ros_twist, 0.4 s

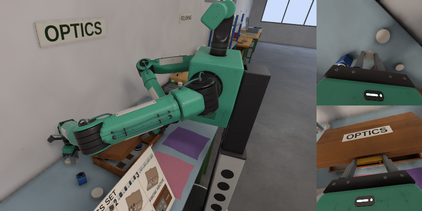R 351 63 154, 64 -10 -76, -16 -99 0, 80. L 663 316 63, 0 -1 -100, 28 -96 1, 29. Base. Camera 46 898 829, 25 -84 -48, -95 -32 6

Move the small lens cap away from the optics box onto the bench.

right_twist: {linear: {x: 0.000, y: 0.000, z: 0.000}, angular: {x: 0.00, y: 0.00, z: 0.00}}
right_gripper: {position: 0.070}
left_twist: {linear: {x: 0.022, y: 0.214, z: -0.001}, angular: {x: -0.01, y: 0.00, z: 0.25}}
left_gripper: {position: 0.000}
cmd_vel: {linear: {x: 0.000, y: 0.000}, angular: {z: 0.000}}
